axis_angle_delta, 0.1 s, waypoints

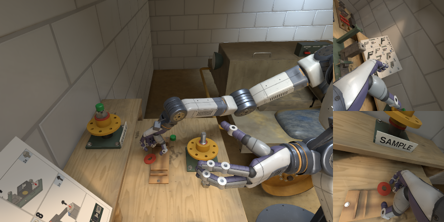R 737 -91 47, -4 25 -97, 89 -44 -15, 38, tips 15 10 114, 15 83 115, 6 44 74, -10 40 66, -22 40 60. L 567 208 370, 86 -49 15, -51 -85 15, 96, tips 15 12 123, 21 -106 124, 4 -106 125, -13 -107 122, -28 -104 102. Base. Camera 647 511 658, 4 -83 -56, -100 -2 -4

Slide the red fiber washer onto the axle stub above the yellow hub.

right position: 0.2 0.1 -1.0; rotation: 0.31 0.25 -0.92 4.7; gripper: 3.8; thumb: 0.0 0.0 0.0; index: 0.0 0.0 -0.1; middle: 0.0 0.0 0.0; ring: 0.0 0.0 0.0; little: 0.0 0.0 0.0
left position: 0.0 0.0 0.0; rotation: 0.45 -0.56 -0.69 0.1
